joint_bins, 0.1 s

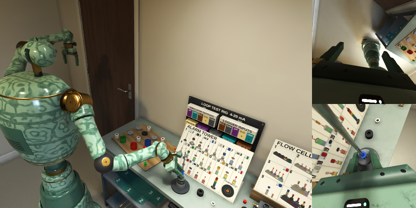R joints -26 38 44 89 35 -69 -113, 208 -762 108, 18 -65 -74, -96 -28 1, 32. L joints 130 37 -111 71 160 -126 75, 518 287 507, 0 0 -100, 0 -100 0, 110. Torso joints 420. Base. Camera -561 -900 943, 82 34 -46, 40 -91 4

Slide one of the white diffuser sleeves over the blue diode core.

125 125 130 137 128 123 131 73 128 128 128 128 128 128 128 255 128 128 128 128
